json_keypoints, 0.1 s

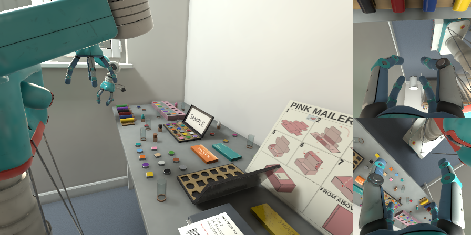R 286 29 307, 0 0 -100, 0 100 0, 126, tips 0 -73 123, 72 0 123, 0 72 123, -72 0 123. L 359 478 116, -34 5 -94, 57 -78 -25, 50, tips 0 32 123, 31 0 123, 0 -32 123, -31 0 123. Base. Camera 246 -653 402, 45 83 -33, 89 -46 4
{"right": {"points": [286.3, 28.6, 427.3, 286.4, -44.5, 307.3, 286.3, 101.6, 307.2], "thumb": [0.0, -72.5, 123.2], "index": [72.4, 0.0, 123.3], "middle": [0.0, 72.4, 123.3], "ring": [-72.4, 0.0, 123.3]}, "left": {"points": [400.0, 472.8, 228.6, 378.8, 451.0, 107.3, 338.8, 505.9, 124.7], "thumb": [0.0, 32.0, 123.5], "index": [31.5, 0.0, 123.2], "middle": [0.0, -31.5, 123.4], "ring": [-31.4, 0.0, 123.2]}, "base": [0.0, 0.0, 0.000]}

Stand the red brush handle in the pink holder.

{"right": {"points": [287.8, 28.4, 426.9, 287.7, -44.7, 306.9, 287.7, 101.4, 306.9]}, "left": {"points": [401.7, 472.6, 228.3, 380.3, 450.7, 107.1, 340.2, 505.7, 124.7], "thumb": [0.0, 32.1, 123.4], "index": [32.0, 0.0, 123.5], "middle": [0.0, -31.8, 123.4], "ring": [-32.0, 0.0, 123.5]}, "base": [9.9, 0.1, 0.051]}
